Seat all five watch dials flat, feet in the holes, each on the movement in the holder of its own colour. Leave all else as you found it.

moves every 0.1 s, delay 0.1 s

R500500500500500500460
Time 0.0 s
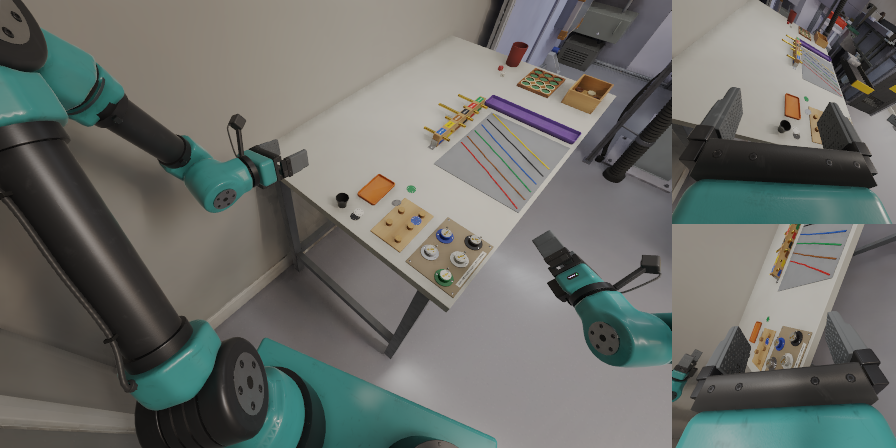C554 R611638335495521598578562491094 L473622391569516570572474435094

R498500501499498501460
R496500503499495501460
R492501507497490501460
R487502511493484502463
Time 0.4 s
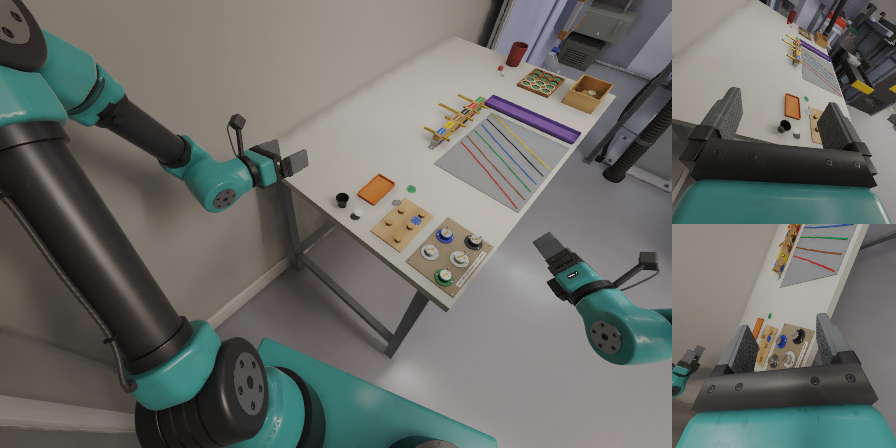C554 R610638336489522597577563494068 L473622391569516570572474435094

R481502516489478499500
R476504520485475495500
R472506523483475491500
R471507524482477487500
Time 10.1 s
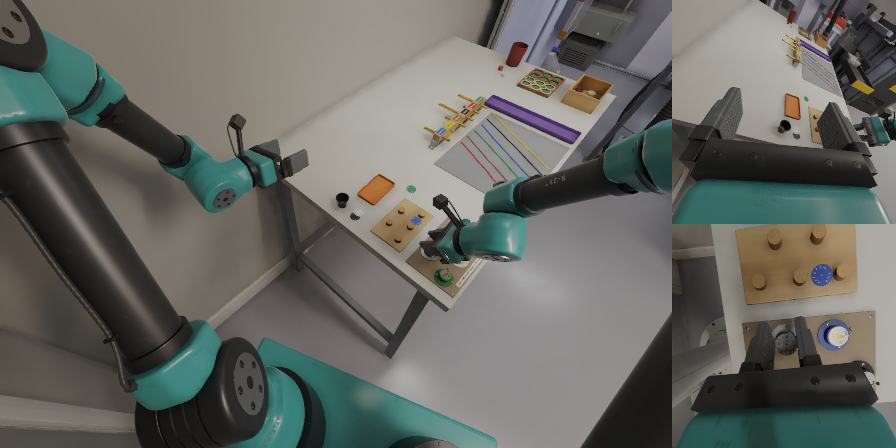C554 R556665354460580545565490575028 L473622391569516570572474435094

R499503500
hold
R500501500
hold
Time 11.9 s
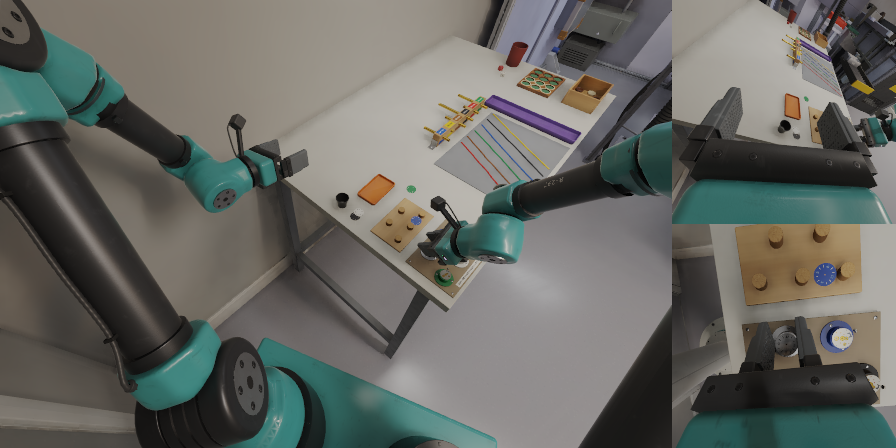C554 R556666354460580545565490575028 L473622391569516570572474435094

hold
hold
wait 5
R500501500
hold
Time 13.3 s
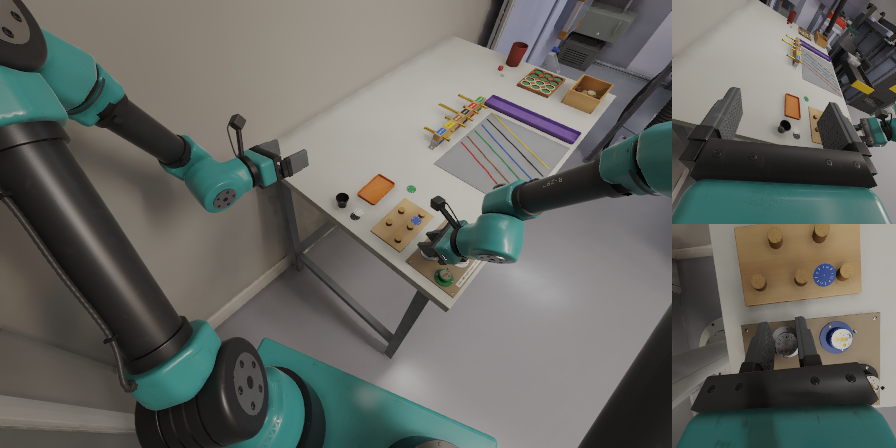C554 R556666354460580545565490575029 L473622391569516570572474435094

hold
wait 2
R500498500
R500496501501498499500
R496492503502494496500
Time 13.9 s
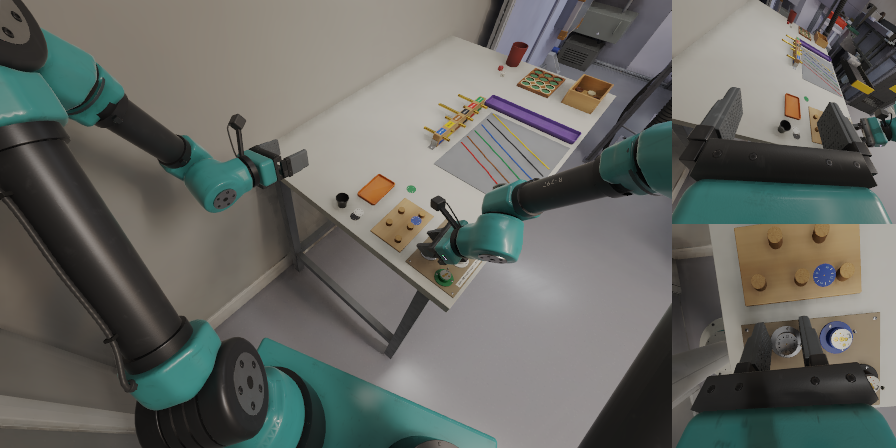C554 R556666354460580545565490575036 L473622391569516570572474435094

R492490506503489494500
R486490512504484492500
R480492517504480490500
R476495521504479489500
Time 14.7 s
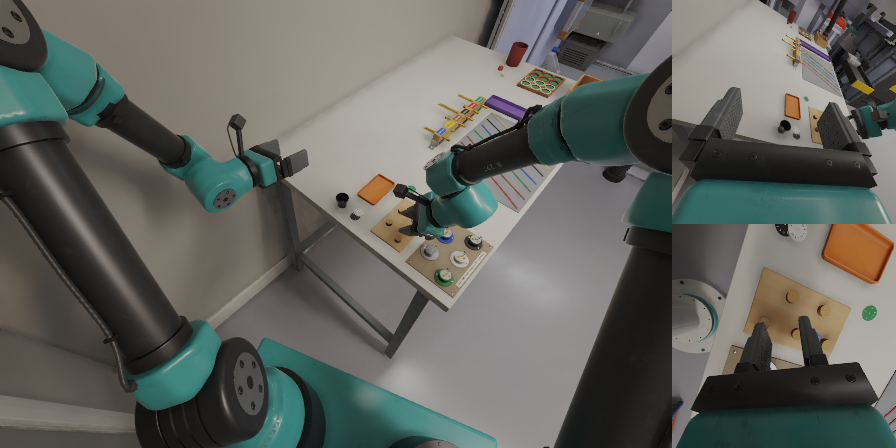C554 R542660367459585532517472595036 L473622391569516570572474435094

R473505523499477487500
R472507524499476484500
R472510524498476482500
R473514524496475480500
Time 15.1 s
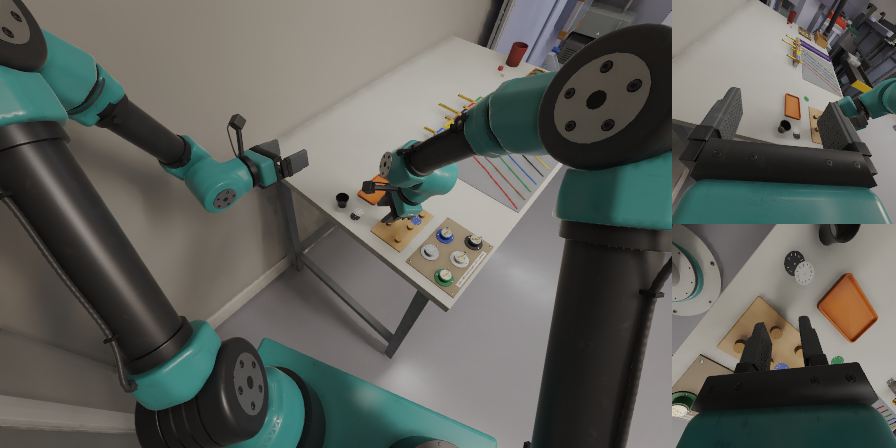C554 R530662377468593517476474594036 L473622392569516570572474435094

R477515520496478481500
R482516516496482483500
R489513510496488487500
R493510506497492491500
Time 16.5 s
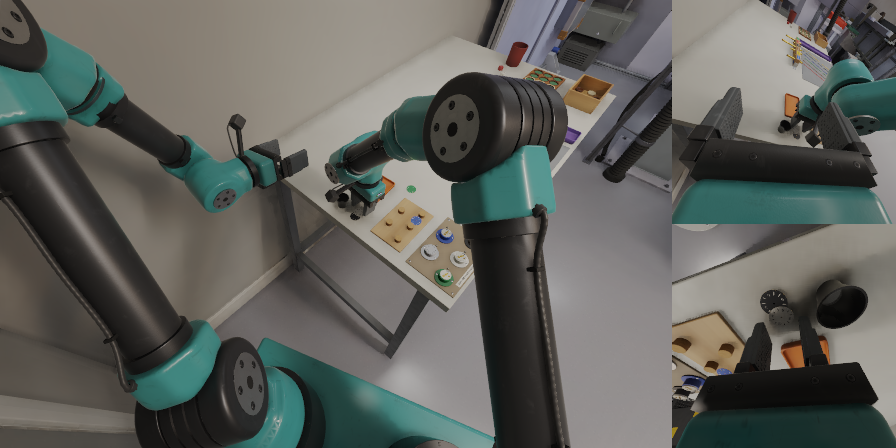C554 R518671388500600500435500576036 L473622391569516570572474435094

R500506500
R500504500
R500503500
hold
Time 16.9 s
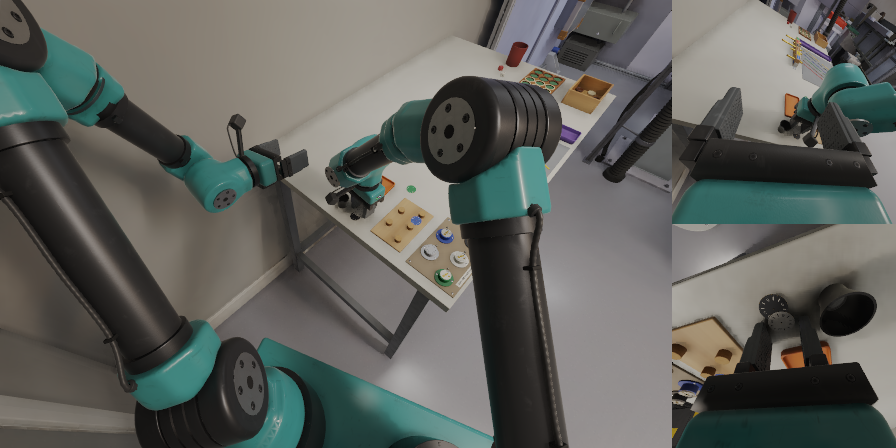C554 R518674388500600500435500576036 L473622391569516570572474435094

hold
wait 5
R500501500500500500491
hold
hold
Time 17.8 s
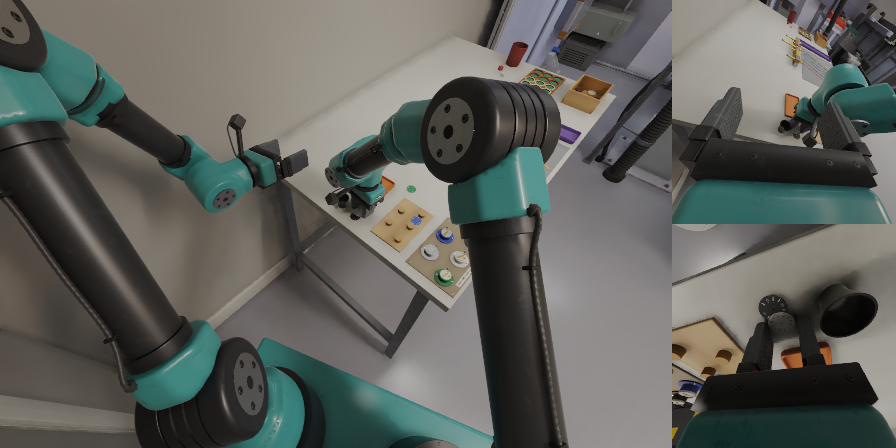C554 R518674388500600500436500576028 L473622391569516570572474435094

R500501500500500500497
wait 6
R500500500501499500500
R500498500502498499500
R501493500504494496500
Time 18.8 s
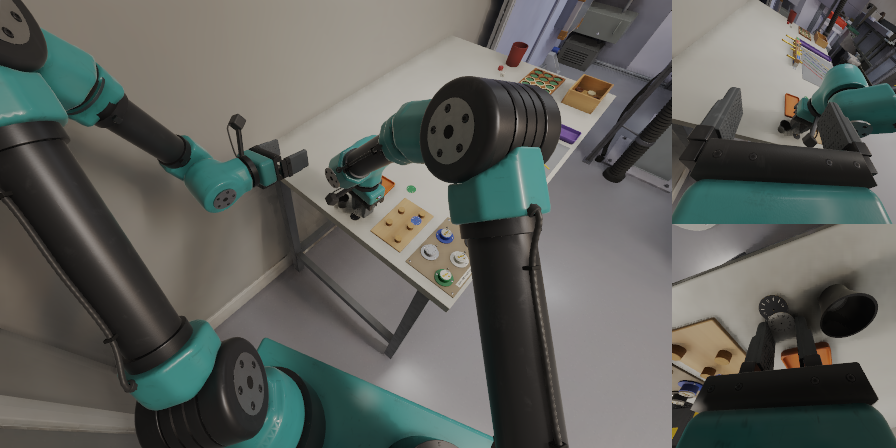C554 R518674388500600501435500576028 L473622391569516570572474435094

R502489499507490493500
R507486496510485492500
R512483493512480492500
R516484489511476494500
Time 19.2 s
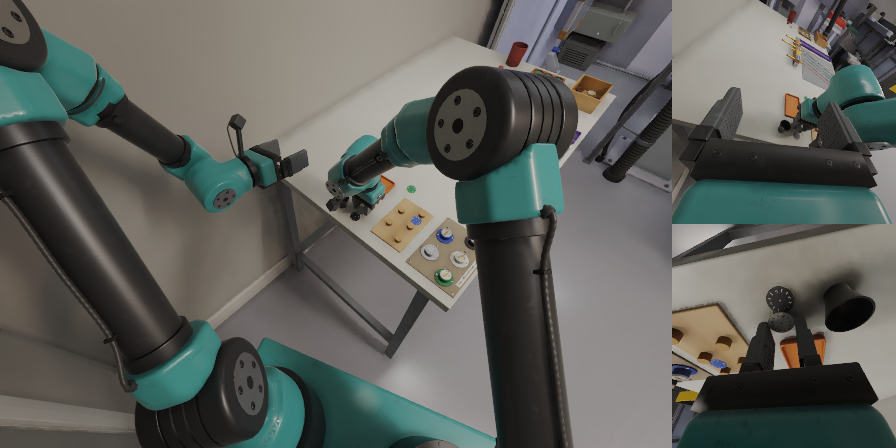C554 R520669387508599511424499565028 L473622392569516570572474435094

R520486485509473496500
R525488482506471498500
R529490479504469498500
R532492477502467497500
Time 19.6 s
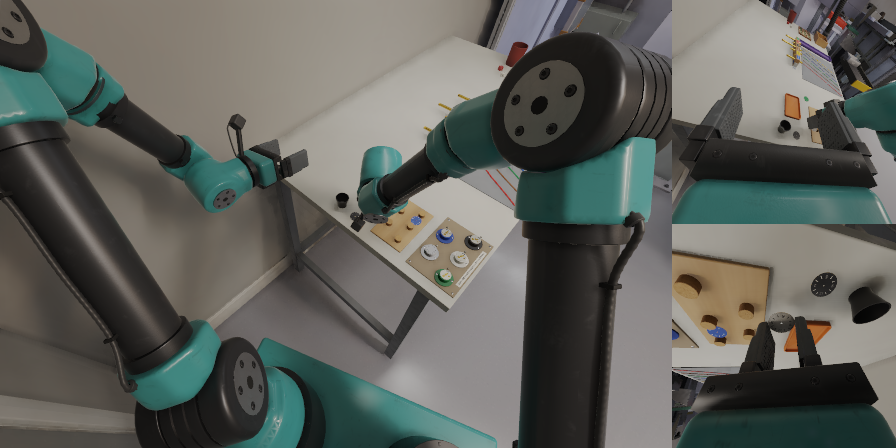C554 R528663380507596528405498530028 L473622391569516570572474435094

R533494476500467496500
R534496476498468495500
R534498476498468493500
R532500477498469492500
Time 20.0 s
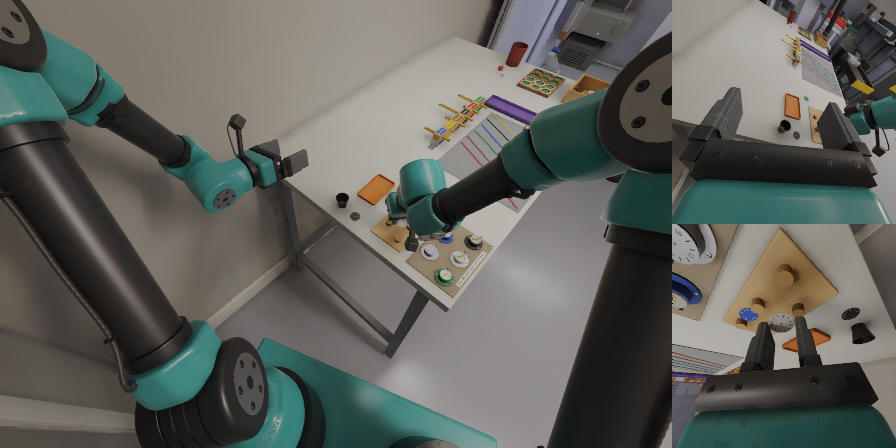C554 R543660370498595530402504480028 L473622391569516570572474435094

R531500478496471492500
R528501480495473492500
R525502481494475492500
R522503484493478493500
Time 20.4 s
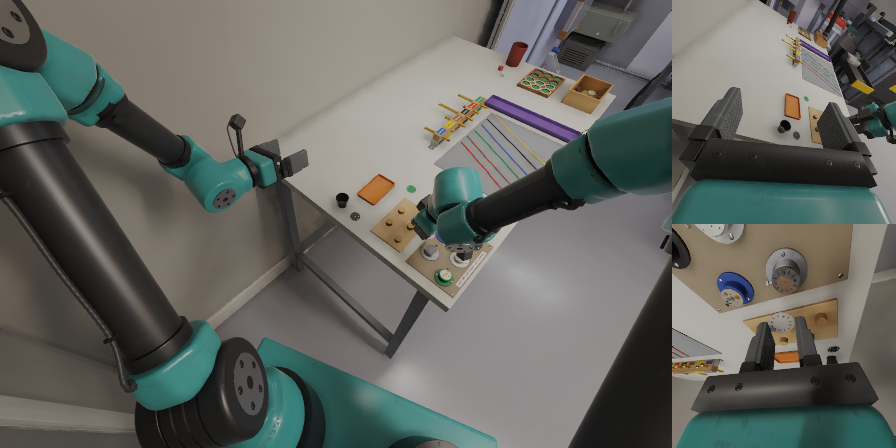C554 R556660360496597524422512438028 L473622392569516570572474435094

R520503485493479495500
R518504487492481497500
R516504489491483498500
R512504491492487500500
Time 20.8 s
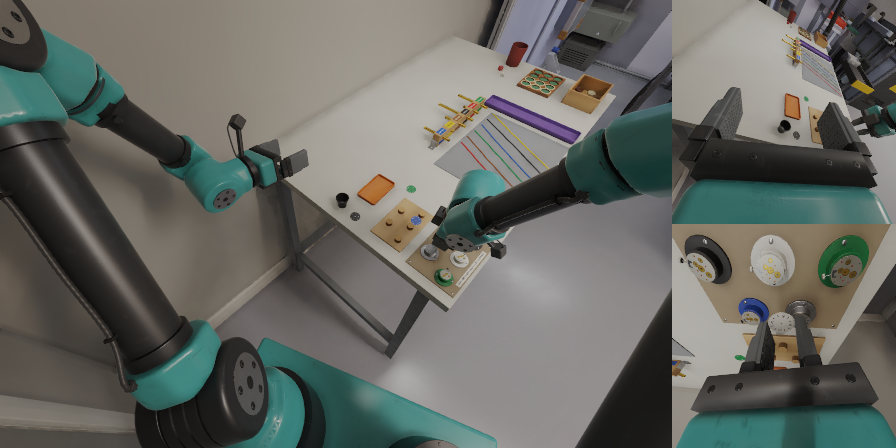C554 R565661353497599513447510416028 L473622391569516570572474435094

R509504493494491502500
R506503495495494502500
R503502497497496501500
hold
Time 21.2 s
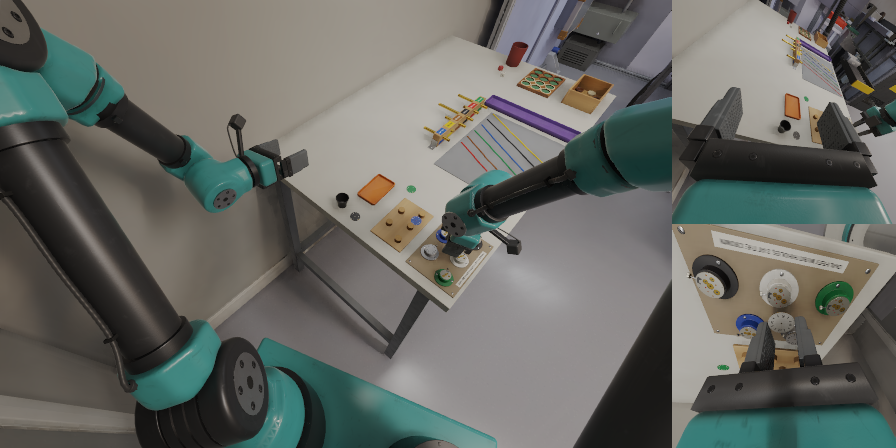C554 R570663350494600503461500408028 L473622391569516570572474435094

hold
R500500500
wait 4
R503503499
R507505498
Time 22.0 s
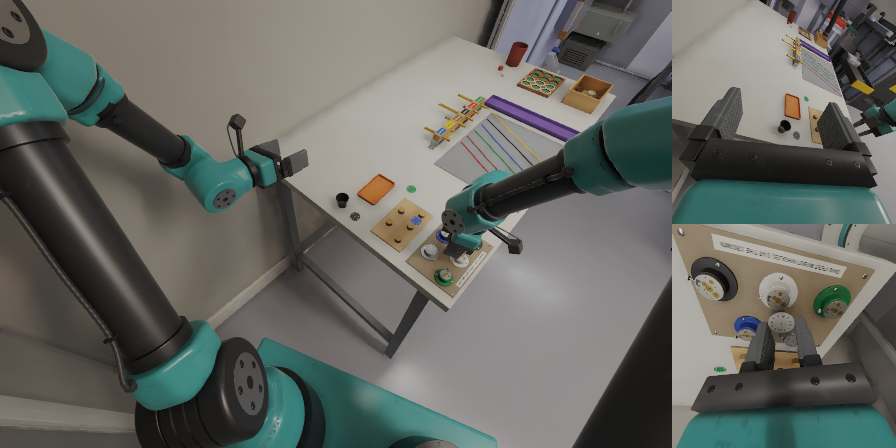C554 R570663349494600502463499407028 L473622391569516570572474435094

R508506497
R506507498
R504507499
R503506499
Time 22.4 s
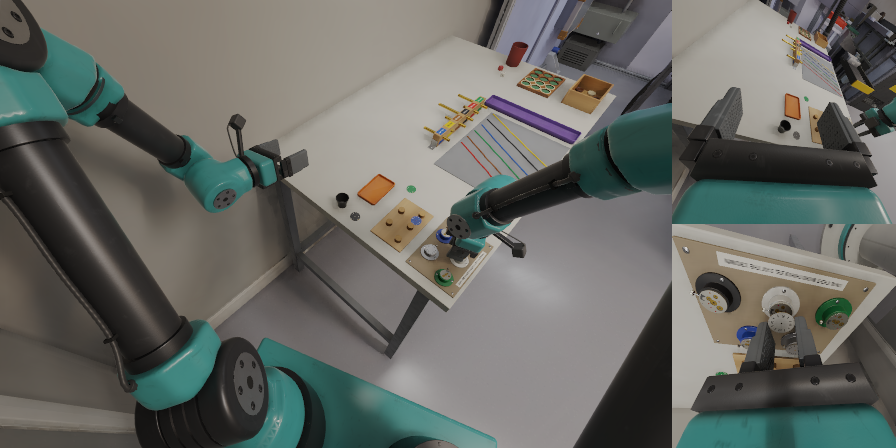C554 R573666348494600502463499407028 L473622391569516570572474435094

R501504499
R500502500
hold
hold
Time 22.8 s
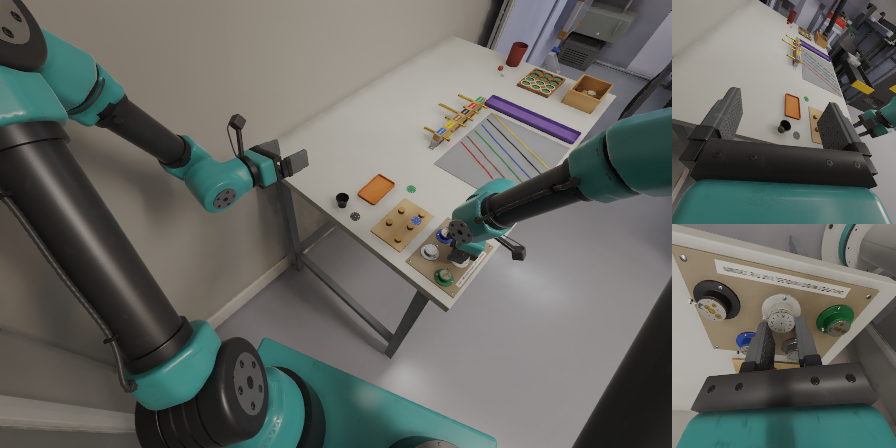C554 R574668348494600502463499407028 L473622391569516570572474435094

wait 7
R500501500
R499501500
hold
R500500501
R501500500
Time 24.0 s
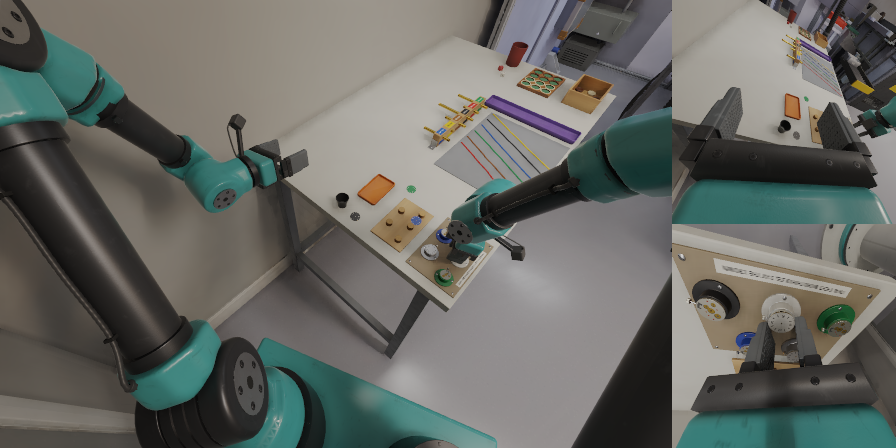C554 R573668348494600502463499407028 L473622391569516570572474435094

hold
R500500499
hold
hold
hold
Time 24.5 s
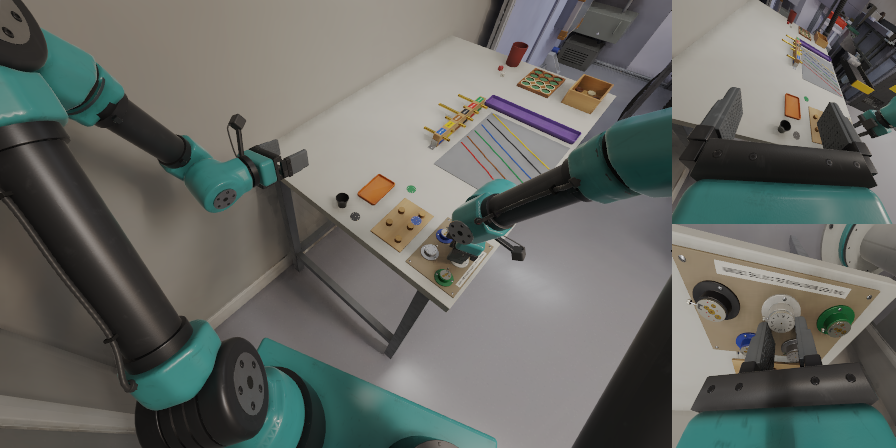C554 R573668348494600502463499407028 L473622391569516570572474435094

hold
hold
hold
hold
hold
hold
R500500499
R500500500
hold
R500500501
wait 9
R500500501
R500500500
hold
R500500499
hold
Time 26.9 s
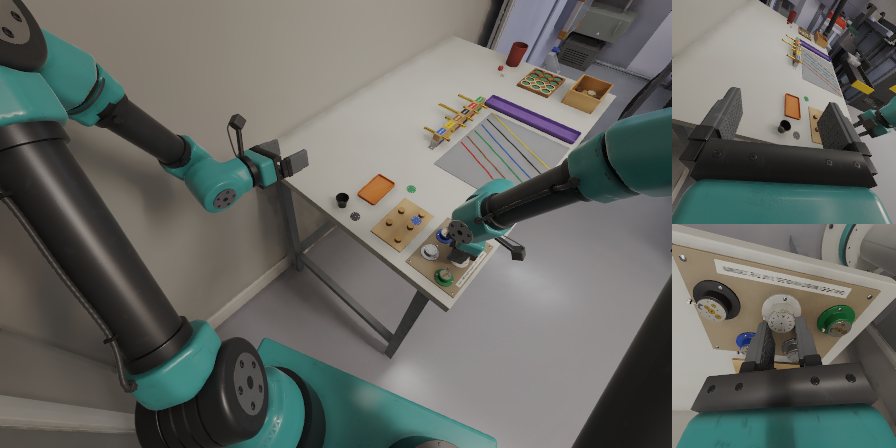C554 R573668348494600502463499407028 L473622391569516570572474435094

hold
hold
hold
hold
hold
hold
hold
hold
R500500499
R500500500
hold
R500500501
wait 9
R500500501
R500500500
R500500499
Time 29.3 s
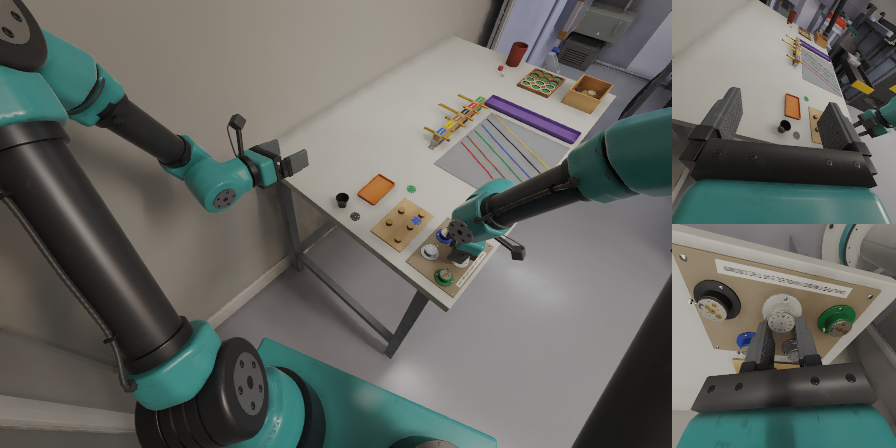C554 R574668348494600502463499407028 L473622391569516570572474435094

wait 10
R501500500
R500500500
R499500500
hold
hold
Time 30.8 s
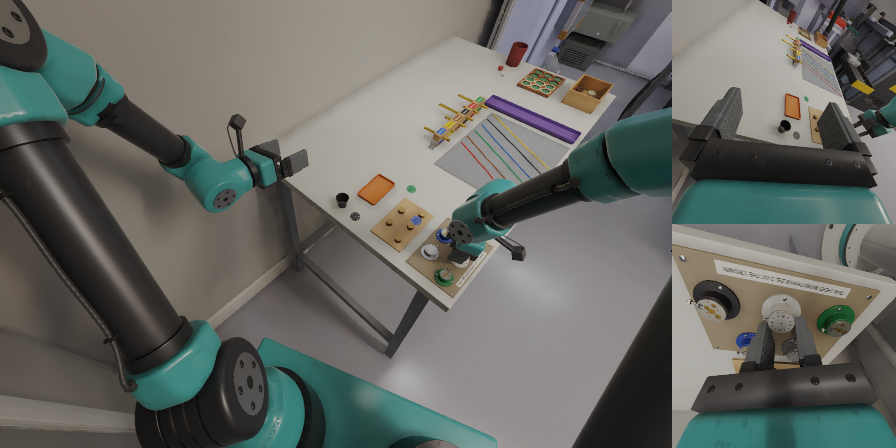C554 R573668348494600502463499407028 L473622391569516570572474435094

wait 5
R500501500
hold
hold
hold
R500501500500500500508
hold
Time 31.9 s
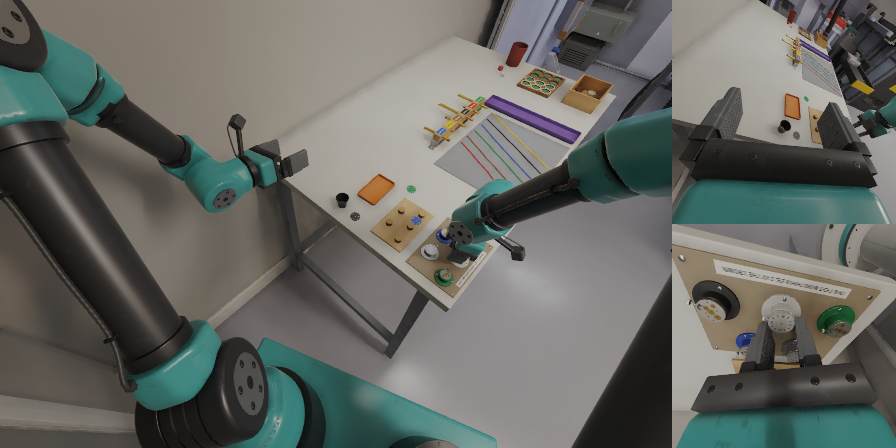C554 R573668348494600502463499407028 L473622391569516570572474435094

R500500500
hold
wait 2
R500499500
R500497500501501499500
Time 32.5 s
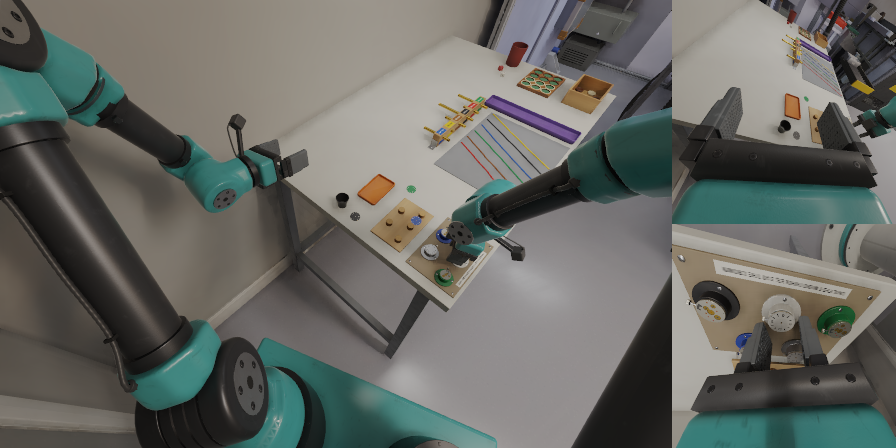C554 R573668348494600502463499407036 L473622391569516570572474435094

R498493501503503499500
R496490502505505499500
R490489505507508500500
R484490508508510501500
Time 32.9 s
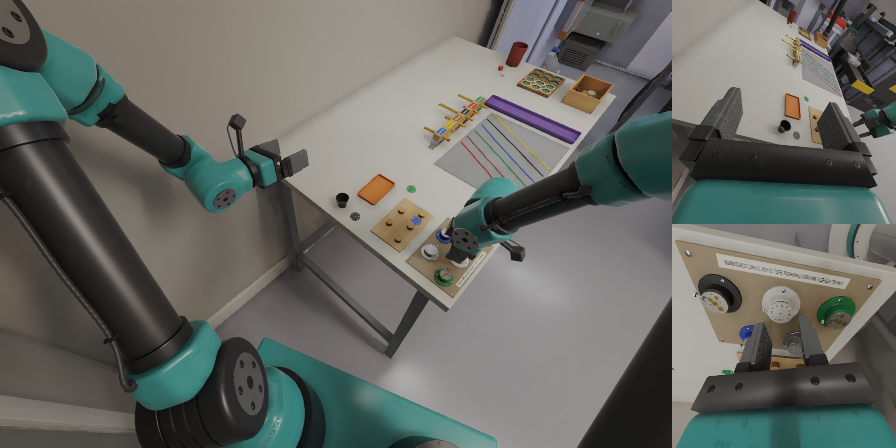C554 R572665349496600508457505410036 L473622392569516570572474435094

R478492510508512503500
R472493513508515505500
R468494515506517505500
R463496517504518505500
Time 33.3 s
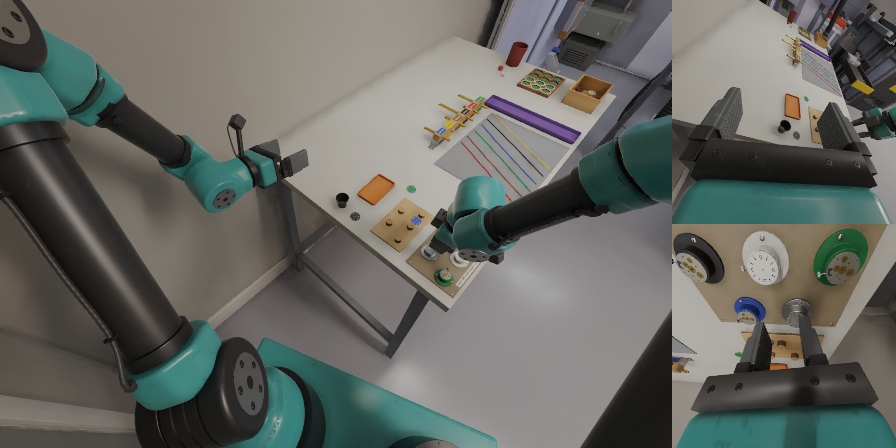C554 R561661354494598520439512422036 L473622392569516570572474435094

R460498519503518503500
R458499521502519500500
R457501521501520497500
R457503521501520495500
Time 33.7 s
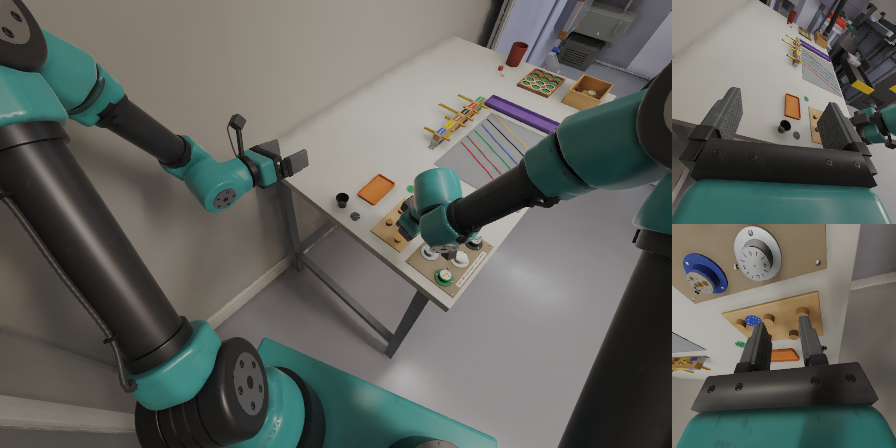C554 R544661362499597525419514443036 L473622392569516570572474435094

R459505519499520494500
R461506519497521493500
R468507515494519493500
R471508512491518495500
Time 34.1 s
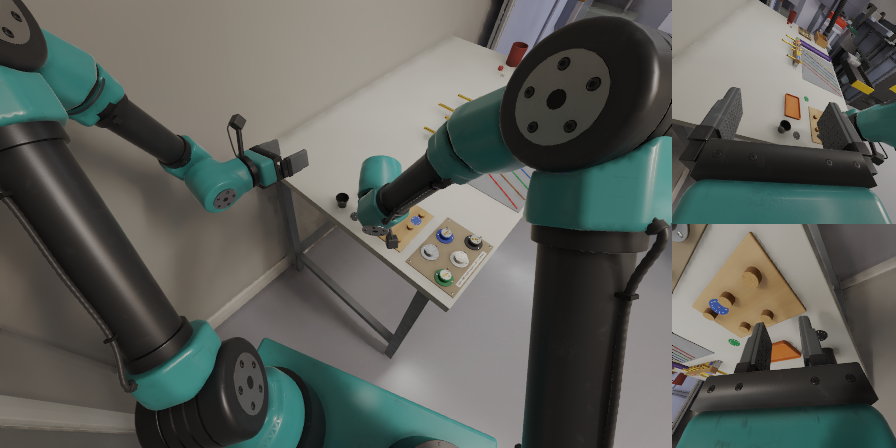C554 R526663371516597519407521470036 L473622391569516570572474435094

R475509510488518499500
R480509509486517504500
R484509507485515508500
R486508506485514511500
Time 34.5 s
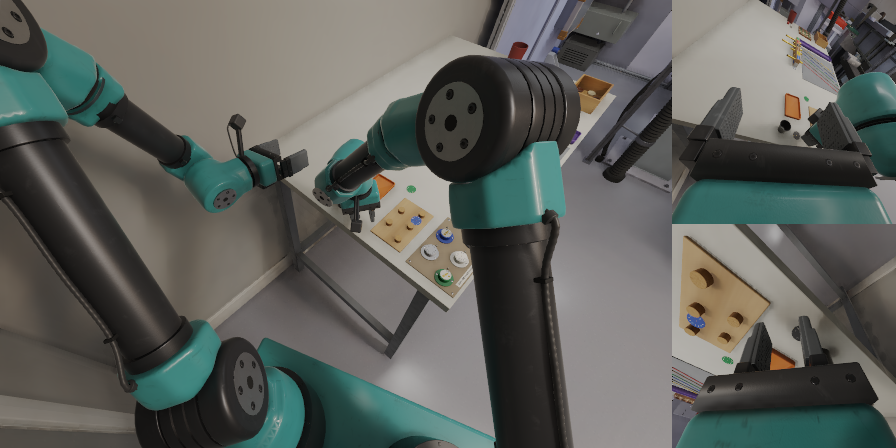C554 R516667375516599496402516491036 L473622391569516570572474435094

R490507504487511511500
R494505503491507509500
R497503501495504506500
hold
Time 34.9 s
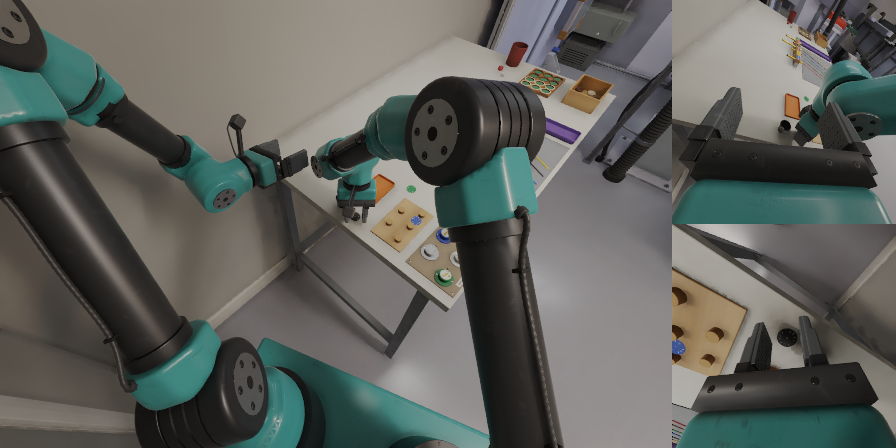C554 R512670377500598478400501504036 L473622391569516570572474435094

hold
hold
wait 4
R500503500
R501505501
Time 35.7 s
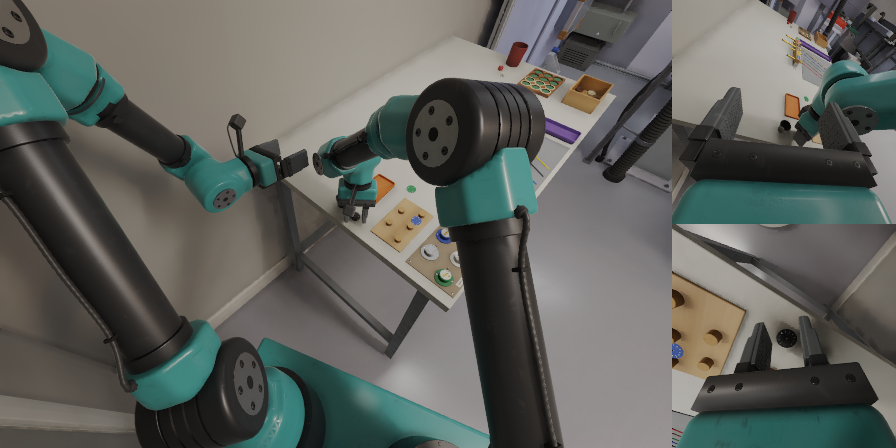C554 R512670377499597477400500505036 L473622392569516570572474435094

R501506501
R500506500
R500505499
R500504500
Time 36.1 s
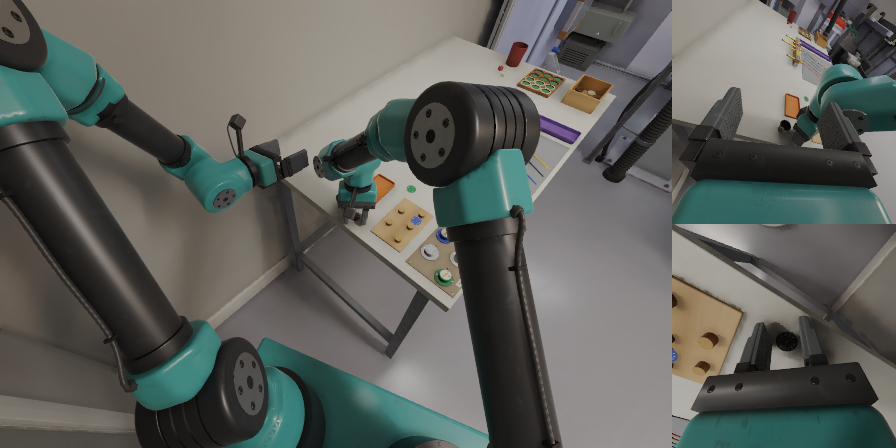C554 R513672377499597477400500505036 L473622391569516570572474435094

R500502500
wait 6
R500501500500500500491
hold
hold
hold
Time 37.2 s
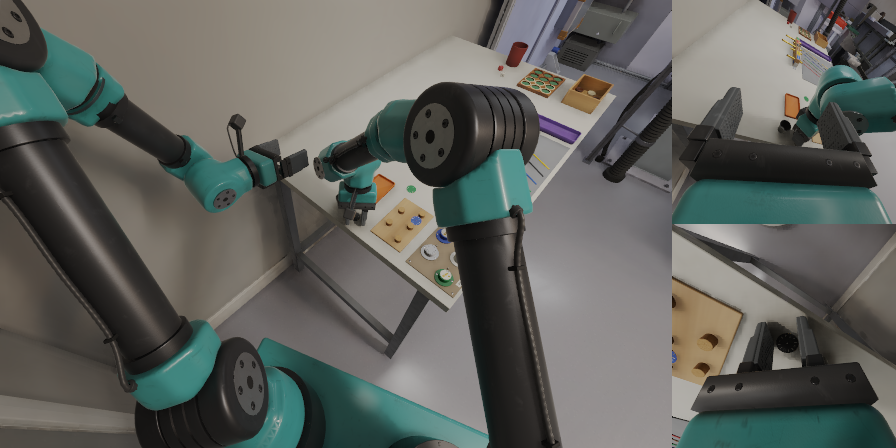C554 R513673377499597477400500505028 L473622391569516570572474435094

R500501500500500500497
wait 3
R499500500501500500500
R500498500502499498500
R501493500505496495500
R503489500510492492500
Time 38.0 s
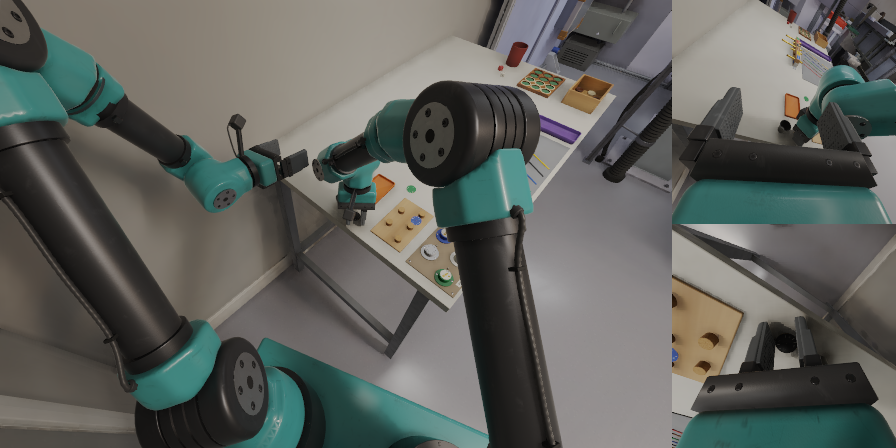C554 R513672377501598480400502504028 L473622391569516570572474435094

R508486498515489491500
R513483497518486491500
R519484496517486495500
R522487495515486499500
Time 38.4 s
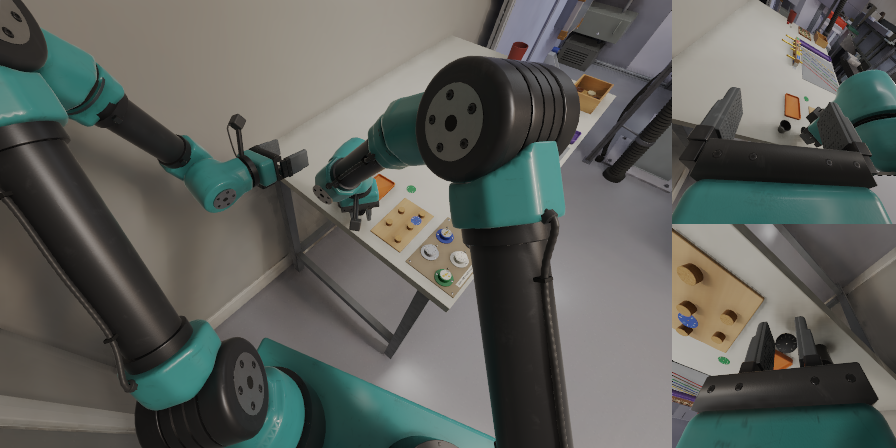C554 R517666376516599504402516488028 L473622392569516570572474435094

R527490494512486502500
R535489492511484504500
R542490490508484505500
R545492489505485503500
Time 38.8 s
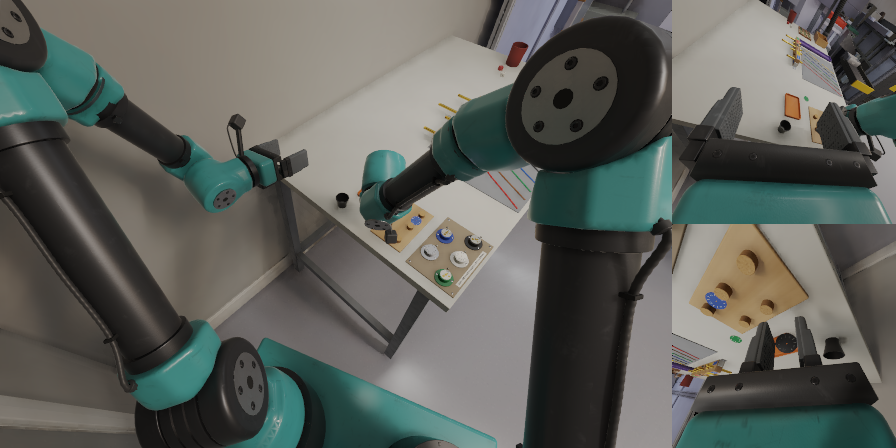C554 R530661373508597525406516469028 L473622391569516570572474435094

R549495489503485500500
R550496488501486497500
R550497488500486494500
R550499489498486490500
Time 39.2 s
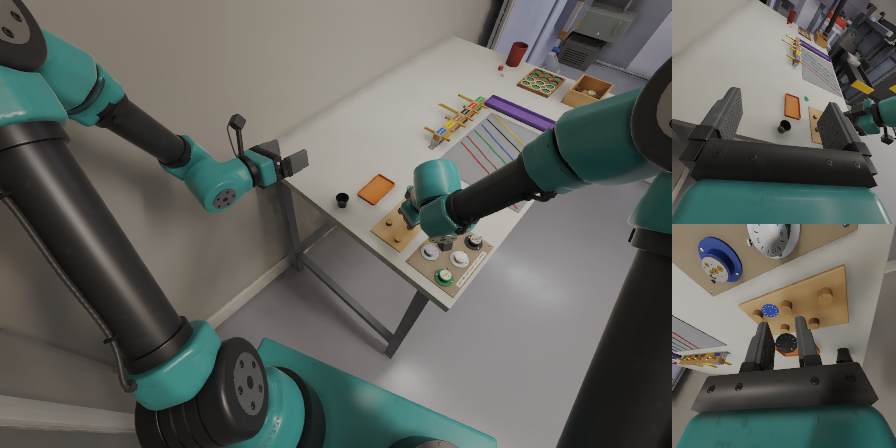C554 R552658367504596529416519449028 L473622391569516570572474435094

R550501489494486486500
R546502489489487482500
R542503490484489482500
R536504492479491485500
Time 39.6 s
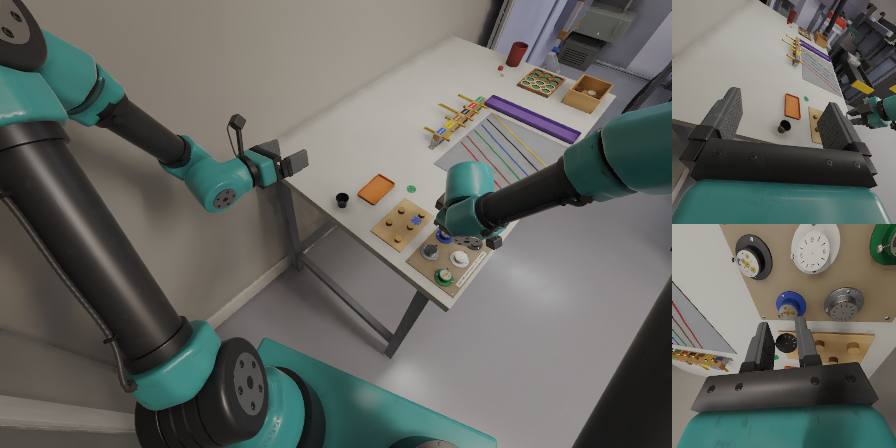C554 R573659362520596520434528430028 L473622391569516570572474435094

R530504493477493489500
R523504494477496494500
R516504495480499498500
R509504497485501500500
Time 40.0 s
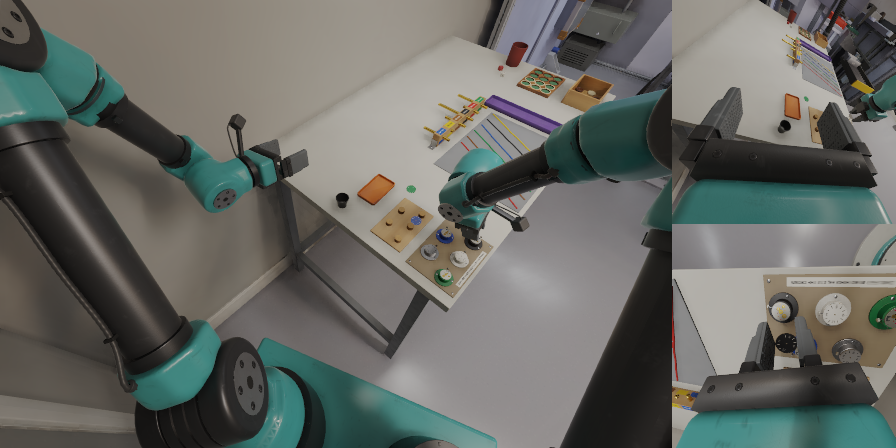C554 R586661359531595492444511418028 L473622391569516570572474435094

R505503499491501501500
hold
hold
R499500500499500500500
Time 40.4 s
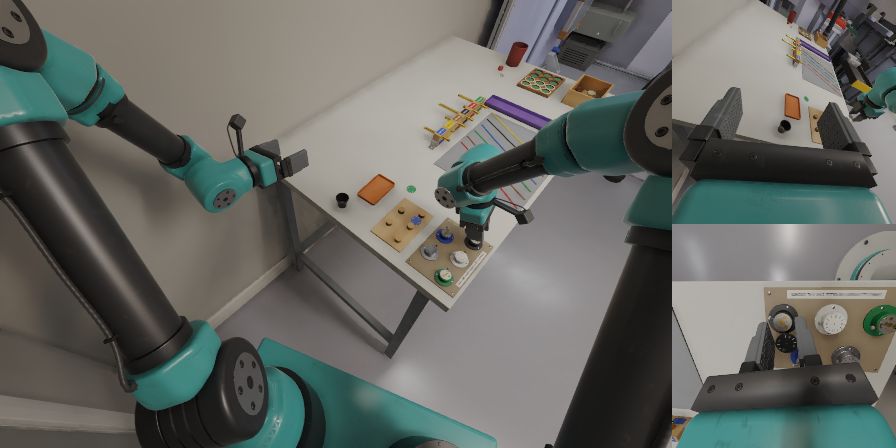C554 R588662359529594481444501417028 L473622391569516570572474435094

hold
hold
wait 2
R505502498
R510505496
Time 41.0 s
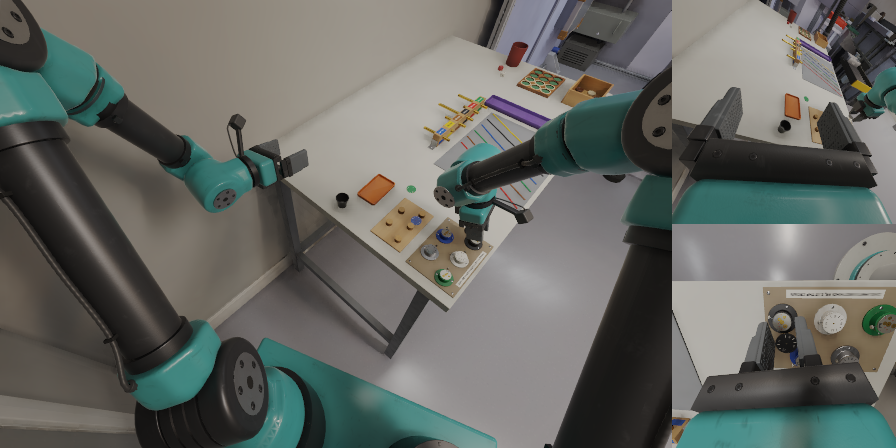C554 R588662359529593480444500417028 L473622391569516570572474435094

R510507495
R508508496
R506507497
R504506499
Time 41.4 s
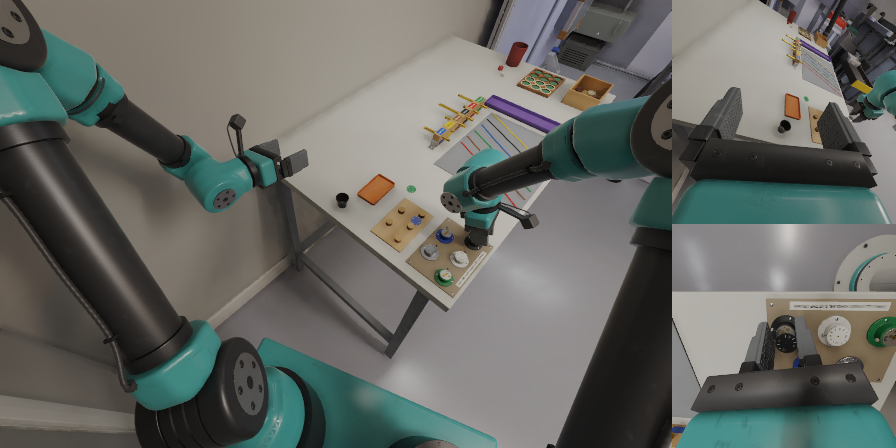C554 R592664357529593480444500417028 L473622391569516570572474435094

R502504500
R501502500
R500501500
hold
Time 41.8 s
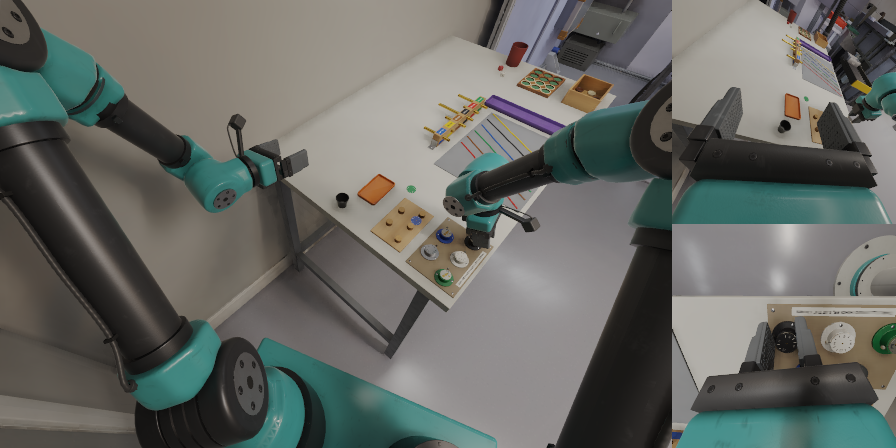C554 R593666357529593480444500417028 L473622391569516570572474435094

hold
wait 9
R500500499
hold
hold
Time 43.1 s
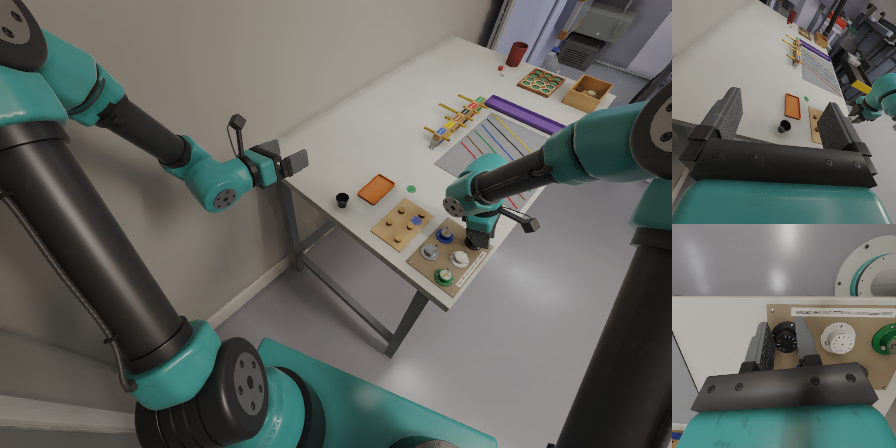C554 R593666356529593480444500417028 L473622391569516570572474435094

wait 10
R500501501
hold
R500500500
hold
hold
